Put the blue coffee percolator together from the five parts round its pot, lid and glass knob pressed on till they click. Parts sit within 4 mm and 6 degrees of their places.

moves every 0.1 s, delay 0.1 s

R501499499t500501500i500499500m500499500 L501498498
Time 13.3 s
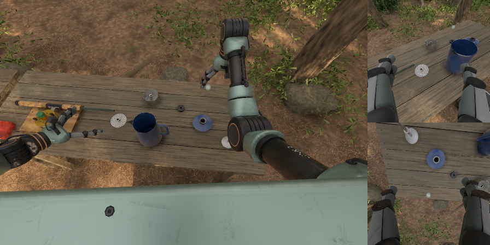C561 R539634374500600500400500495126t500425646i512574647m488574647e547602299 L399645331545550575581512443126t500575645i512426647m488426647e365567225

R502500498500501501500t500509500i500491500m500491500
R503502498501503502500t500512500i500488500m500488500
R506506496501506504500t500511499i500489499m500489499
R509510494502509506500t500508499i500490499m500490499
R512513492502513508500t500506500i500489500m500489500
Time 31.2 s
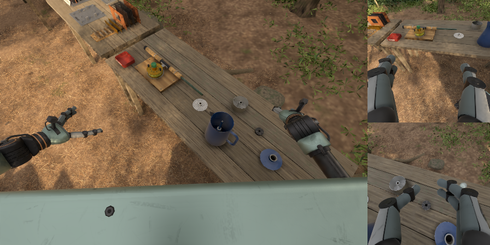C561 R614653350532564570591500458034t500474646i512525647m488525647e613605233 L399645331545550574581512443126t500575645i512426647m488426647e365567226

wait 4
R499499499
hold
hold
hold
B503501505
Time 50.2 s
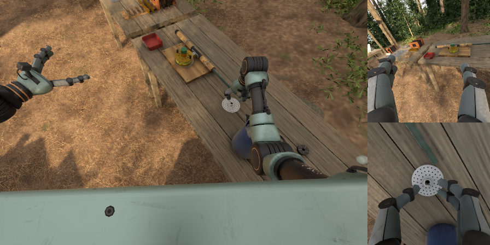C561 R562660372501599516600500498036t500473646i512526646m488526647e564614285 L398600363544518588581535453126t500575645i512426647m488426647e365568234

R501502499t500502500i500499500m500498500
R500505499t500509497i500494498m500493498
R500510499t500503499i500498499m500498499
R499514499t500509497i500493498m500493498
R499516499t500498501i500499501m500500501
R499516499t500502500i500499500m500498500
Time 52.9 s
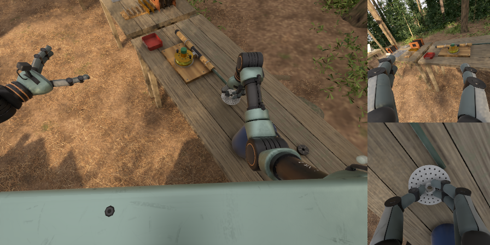C561 R557655376501599516600500497011t500485644i512512645m488515645e561613288 L398600363544518588581535453126t500575645i512426647m488426647e364568235

R472457519499500501500t500513495
R471456520
R472456519i500491496
R472456517
R475461514t500511495i500492497m500489496
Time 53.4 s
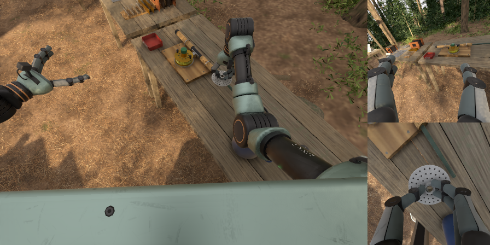C561 R542633386500599515600500497011t500485645i512512645m488515646e550601301 L398600362544518588581535453126t500575645i512426647m488426647e365568234

R478465513500500500500i500493497m500490496
R485475508
R491484504
R496492501
hold
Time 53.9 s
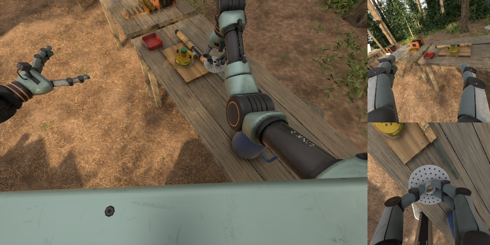C561 R533620391500599515600500498011t500485644i512512645m488515646e544589308 L398600362544518588581535453126t500575645i512426647m488426647e365568234

hold
hold
B498499500
B491496500
B481492500
B470487499
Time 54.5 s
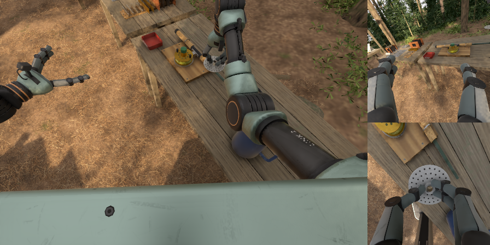C562 R533620391500599514600500498011t500485644i512512645m488515646e544589308 L398601362544518588581534453126t500575645i512426647m488426647e365567234

R504496494 B460483499
B452479499
B445476499
B441475499
B436473499
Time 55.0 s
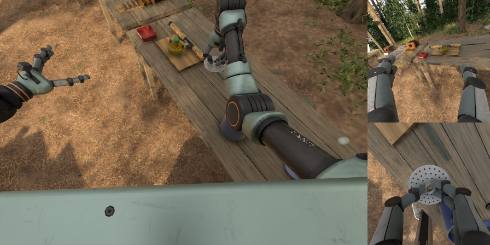C561 R533620391500599515600500498011t500485644i512512645m488515646e542589311 L398600362544518588581535453126t500575645i512426647m488426647e363567237

B436473499
B435472499
B437473499
B440475499
B446477499
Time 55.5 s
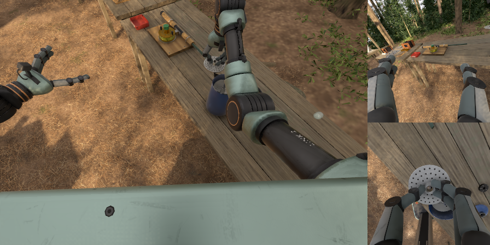C561 R533620391500599515600500498011t500485644i512512645m488515646e542589312 L398600363544518588581535453126t500575645i512426647m488426647e363568238

B453480499
B462483499
B472488499
B482492500
B491497500
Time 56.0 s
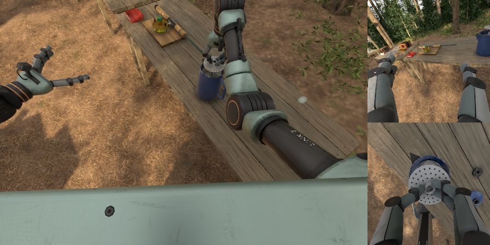C561 R532620392500599515600501498011t500485644i512512645m488515646e542589311 L397600363544518588581535453126t500575645i512426647m488426647e364568237

hold
hold
hold
hold
hold
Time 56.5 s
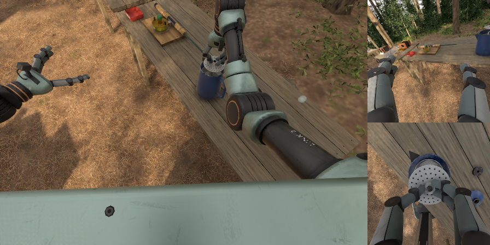C561 R533620391500599515600500498011t500485644i512512645m488515646e544589308 L398600362544518588581534453126t500575645i512426647m488426647e365568234

hold
hold
hold
hold
hold
